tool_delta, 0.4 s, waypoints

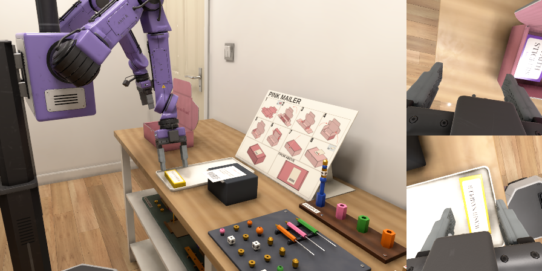R -96 415 992, 13 94 -31, -92 0 -39, 66. L -276 332 1579, 15 99 8, 47 0 -88, 94. Base. Camera 474, 0 30 95, 100 0 0

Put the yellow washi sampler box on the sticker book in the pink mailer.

R496502511500500500491 L500500500 B500500500
